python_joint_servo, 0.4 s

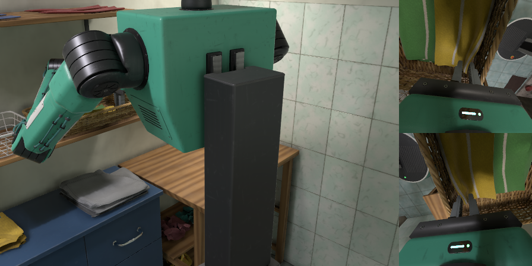R joints 52 4 -35 67 30 -106 -69, 721 -85 385, 6 2 -100, 98 18 6, 16. L joints 47 14 -36 81 35 -110 -46, 677 150 383, 5 0 -100, -98 -18 -5, 16. Torso joints 940. Base. Camera -698 550 894, 75 -55 -38, -59 -80 0
right.servo_j([0.911, 0.072, -0.611, 1.171, 0.526, -1.850, -1.204])
right.gripper.move(0.016)
left.servo_j([0.818, 0.244, -0.622, 1.417, 0.612, -1.925, -0.806])
left.gripper.move(0.016)
torso.move(0.940)
base.move(0.000, 0.000, 0.000)

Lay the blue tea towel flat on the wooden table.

right.servo_j([0.921, 0.073, -0.606, 1.187, 0.532, -1.874, -1.198])
right.gripper.move(0.019)
left.servo_j([0.843, 0.262, -0.648, 1.430, 0.654, -1.933, -0.778])
left.gripper.move(0.019)
torso.move(0.939)
